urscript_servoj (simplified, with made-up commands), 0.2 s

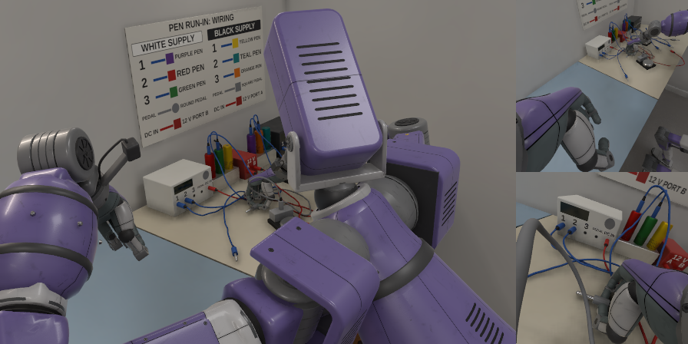R joints 125 77 -101 99 78 -40 40, 573 -355 796, 3 27 -96, 99 -12 0, 1, tips 17 35 105, 19 57 107, 7 45 63, -11 42 56. L joints 143 82 -64 122 128 -95 30, 329 232 1052, -39 -19 -90, -82 52 25, 15, tips 17 -26 107, 17 -68 108, 6 -44 74, -10 -40 66. Torso joints 277. Base. Camera -209 622 1456, 57 -72 -40, -80 -60 -5
right: servoj([2.1800, 1.3416, -1.7608, 1.7312, 1.3638, -0.6949, 0.7007])
right: rq_move(253)
right: set_thumb([0.017, 0.035, 0.105])
right: set_index([0.019, 0.057, 0.107])
right: set_middle([0.007, 0.045, 0.063])
right: set_ring([-0.011, 0.042, 0.056])
left: servoj([2.4884, 1.4225, -1.1176, 2.1324, 2.2316, -1.6555, 0.5258])
left: rq_move(214)
left: set_thumb([0.017, -0.026, 0.107])
left: set_index([0.017, -0.068, 0.108])
left: set_middle([0.006, -0.044, 0.074])
left: set_ring([-0.010, -0.040, 0.066])
set_torso([0.277])
set_base([0.000, 0.000, 0.0000])

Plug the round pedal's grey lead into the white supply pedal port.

right: servoj([2.2075, 1.3475, -1.7313, 1.7337, 1.4066, -0.7502, 0.6868])
right: rq_move(255)
right: set_thumb([0.020, 0.050, 0.097])
right: set_index([0.022, 0.041, 0.097])
right: set_middle([0.007, 0.045, 0.062])
right: set_ring([-0.011, 0.043, 0.055])
left: rq_move(215)
left: set_thumb([0.017, -0.025, 0.107])
set_base([0.000, 0.000, -0.0001])
